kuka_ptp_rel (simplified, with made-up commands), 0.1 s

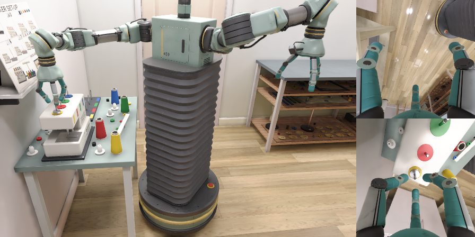R joints 83 35 -73 74 125 -126 -43, 597 -262 271, 0 -1 -100, -57 82 0, 37, tips 0 -26 146, 23 13 147, -23 13 147. L joints 106 24 65 111 25 127 85, 164 587 417, 0 0 -100, 0 -100 0, 142, tips 0 82 147, 71 -41 147, -71 -41 147. Torso joints 387. Base. Camera 1150 662 698, -76 -46 -46, -53 85 3

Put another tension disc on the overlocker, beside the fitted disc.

R: PTP_REL {A1 0.33, A2 2.79, A3 -0.61, A4 4.33, A5 0.34, A6 -0.06, A7 2.06}
R: GRIP(27.8)
R: SET_index({index_x -0.5, index_y -1.2, index_z 0.0})
